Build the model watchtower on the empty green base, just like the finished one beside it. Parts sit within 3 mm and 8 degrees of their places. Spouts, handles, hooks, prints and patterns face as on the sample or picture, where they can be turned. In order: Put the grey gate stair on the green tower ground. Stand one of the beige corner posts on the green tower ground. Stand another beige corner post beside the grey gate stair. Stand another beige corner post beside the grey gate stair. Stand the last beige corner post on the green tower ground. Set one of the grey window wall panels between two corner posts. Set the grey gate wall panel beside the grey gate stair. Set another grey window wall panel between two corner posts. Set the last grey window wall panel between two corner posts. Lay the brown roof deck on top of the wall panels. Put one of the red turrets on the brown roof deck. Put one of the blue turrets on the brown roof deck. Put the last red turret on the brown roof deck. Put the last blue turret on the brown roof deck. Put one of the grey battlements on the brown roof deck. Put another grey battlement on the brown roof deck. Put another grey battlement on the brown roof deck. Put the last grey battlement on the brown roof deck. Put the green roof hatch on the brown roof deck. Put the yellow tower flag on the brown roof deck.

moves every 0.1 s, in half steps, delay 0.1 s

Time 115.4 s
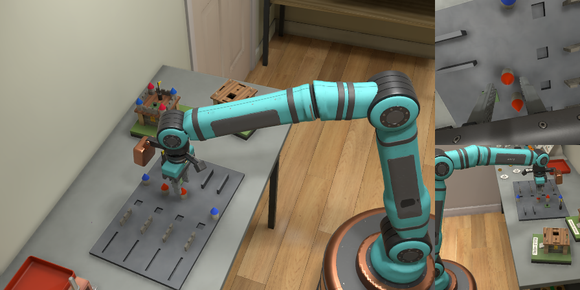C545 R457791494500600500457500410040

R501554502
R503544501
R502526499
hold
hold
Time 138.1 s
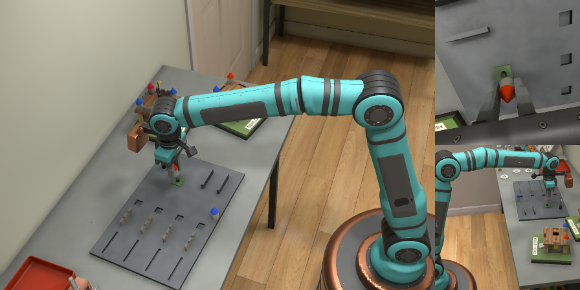C545 R453788513499600500457500410023

R580462605
R582464604
R582464604
R582464604
R582462604
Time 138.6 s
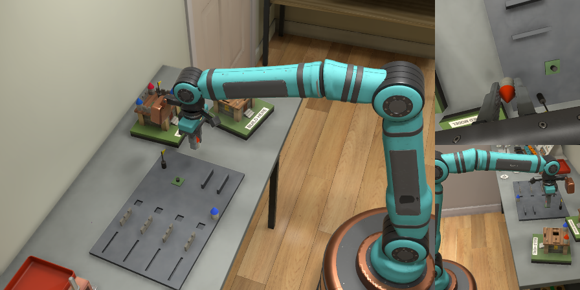C545 R470781535499600500457500410023

R581464603
R581462603
R581462603
R582462604
R579464604
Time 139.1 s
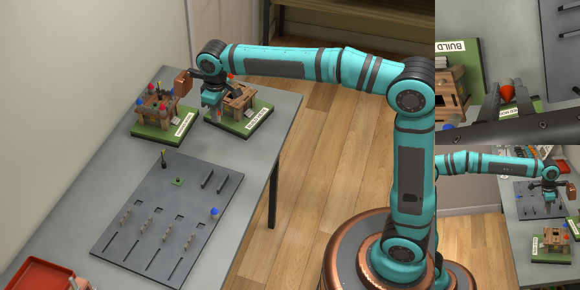C545 R486774557500600500457500410023

R577470600
R570480590
R555498567
R536512541
R516514518
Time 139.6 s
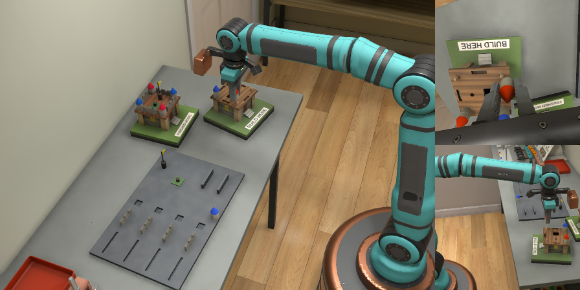C545 R499771575500600500457500410023

R506508506
hold
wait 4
R502498496
R501498494
hold
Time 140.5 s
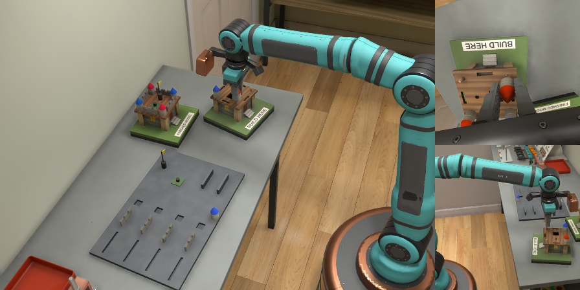C545 R500773575500600500457500410023

hold
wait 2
R502506499
R502514499
R502520499
R502520499
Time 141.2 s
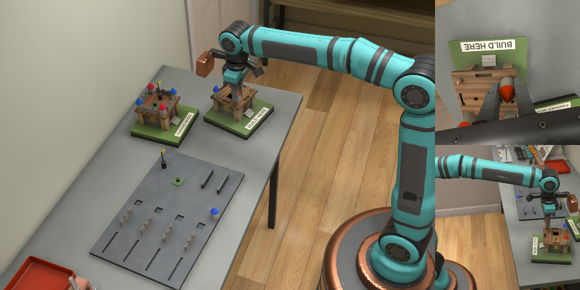C545 R500775575500600500457500410023

R502524499
R501530497
R501524497
R501516497
hold
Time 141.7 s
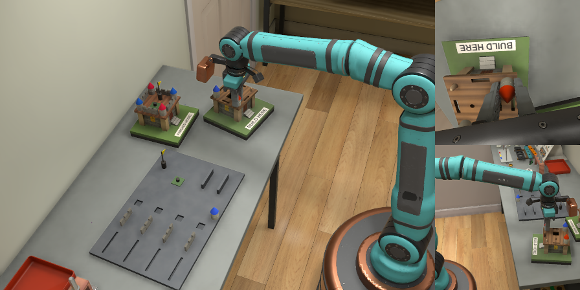C545 R500779575500600500457500410023

R502506499
hold
hold
R502502499
R502498499499500498511
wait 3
R502494496
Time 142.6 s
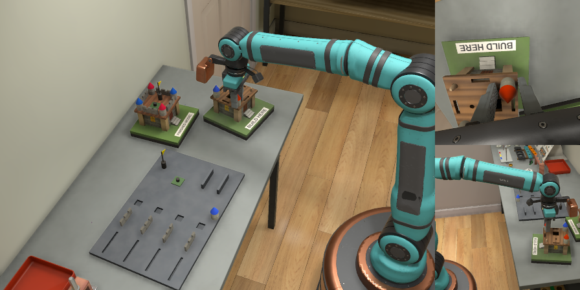C545 R500779575501600500457500410034

R501482497
R501468497
R502442499
R502426492
R494424461
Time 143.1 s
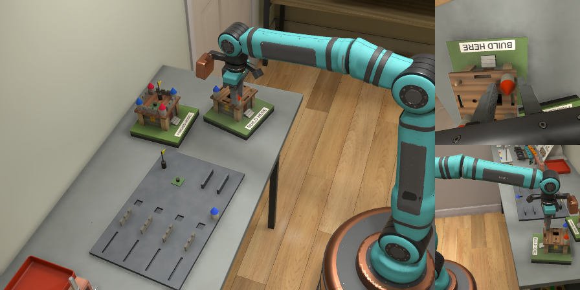C545 R500772575500600500457500410034

R488440422
R479470387
R477496369501500502506
R475514362
R474518360
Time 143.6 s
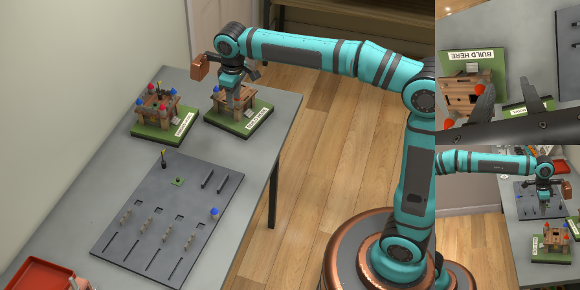C545 R496766554500600501457501410040

R475520359498500501500
R474522360
R475522362
R475522362
R475522362
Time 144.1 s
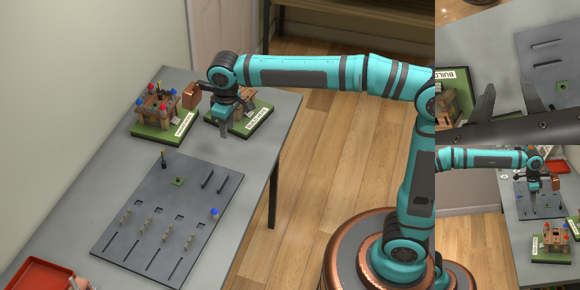C545 R490771526500600501457501410040

R474522360
R474522360
R474524360
R475526362
R474528364
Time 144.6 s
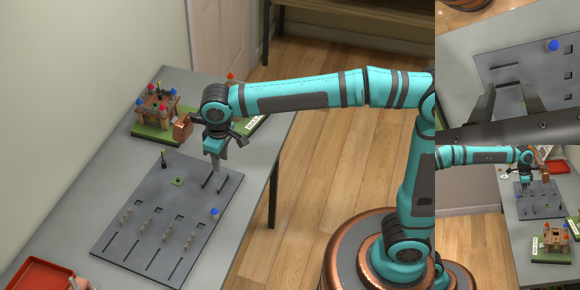C545 R485776497500600501457501410040

R475538373
R479548387
R487552420
R493548452
R497532481
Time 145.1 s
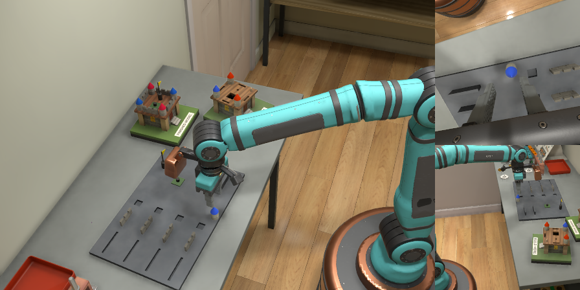C545 R480785476500600501457501410040

hold
hold
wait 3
R502498503
hold
R502498503
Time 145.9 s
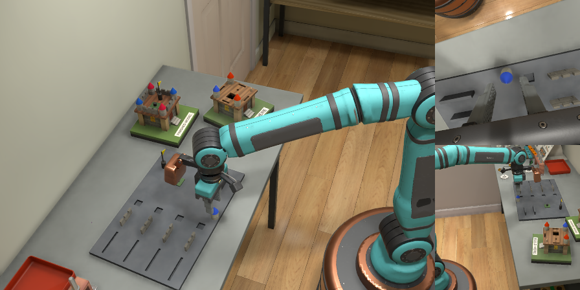C545 R480788475500600500457500410040

hold
hold
R501510502
R501524502
R503546501
R503558501
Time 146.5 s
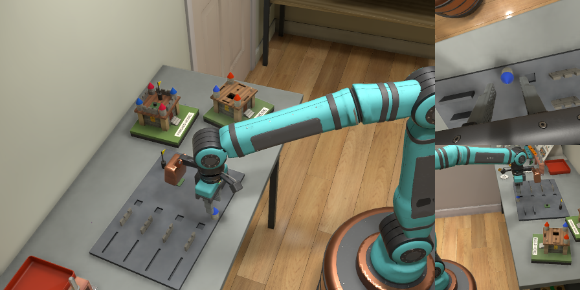C545 R480789475500600500457500410040

R503556501
R503544501
R503526501
hold
hold
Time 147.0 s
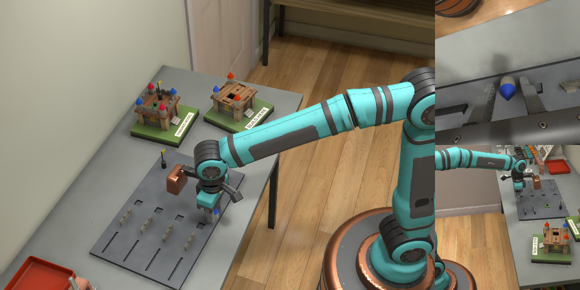C545 R480800475500600500457500410040

R501498502500500500461
hold
hold
hold
R503494501
R503482501
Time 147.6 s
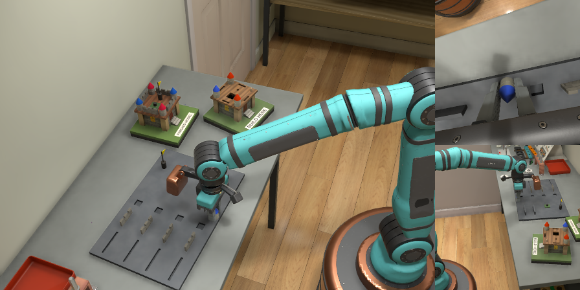C545 R480800475500600500457500410023

R504466507
R509448532
R518438565
R529438596
R536442618
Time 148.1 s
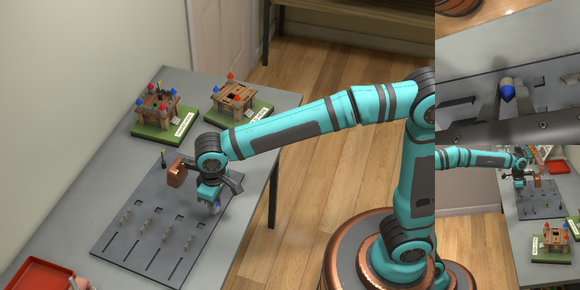C545 R482792481500600500457500410023

R539448630
R538452635
R538454635
R538454635
R539454634
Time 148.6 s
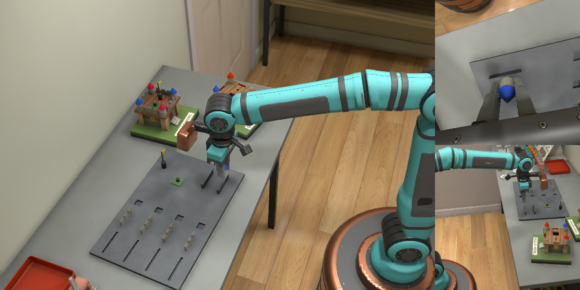C545 R489782508500600499457499410023

R539454634
R539454634
R539454634
R539454634
R539454634
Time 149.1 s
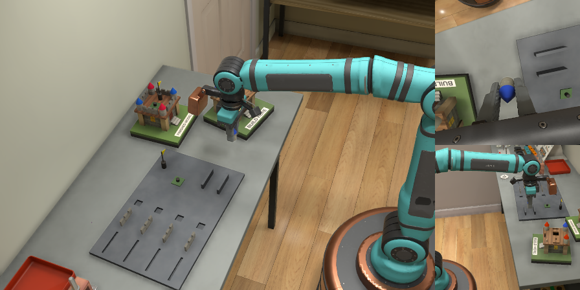C545 R497773536500600499457499410023

R538454635
R538454635
R539458637
R539464637
R540476639
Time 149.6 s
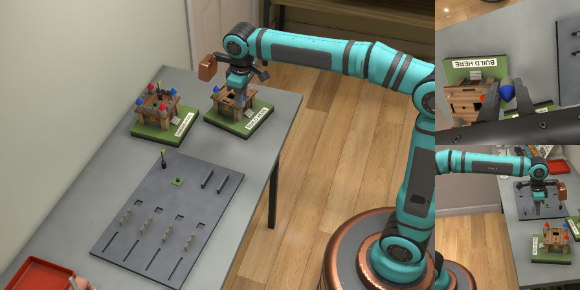C545 R504764564500600499457499410023

R540490636
R537518624
R531546604
R520558568
R511556536
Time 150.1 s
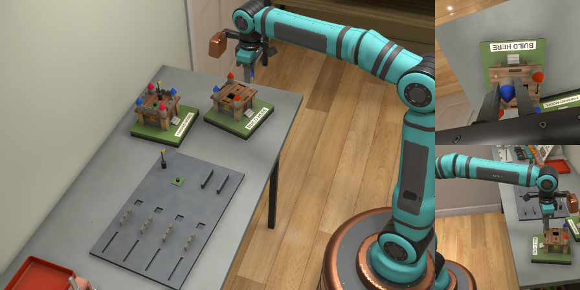C545 R512766590500600499457499410023

R504534509
hold
R501504497
hold
R502498499
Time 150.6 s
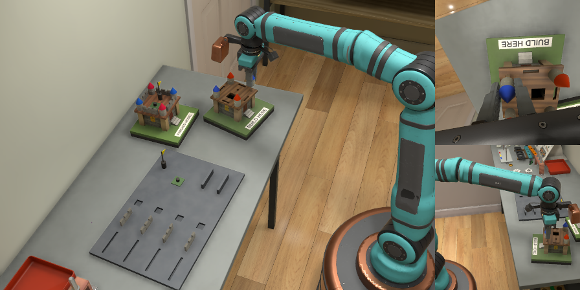C545 R512772593500600500457500410023

hold
hold
hold
R501496494
hold
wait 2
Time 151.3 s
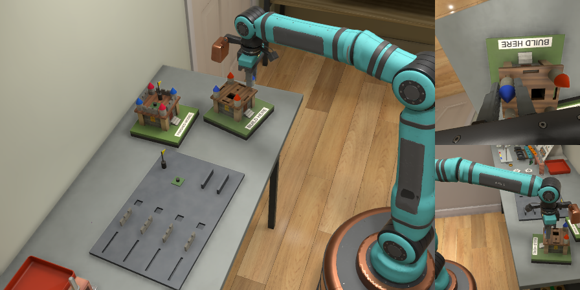C545 R512772593500600500457500410023

hold
R502506499
R502516499
R502520499
R502520499
R502526499
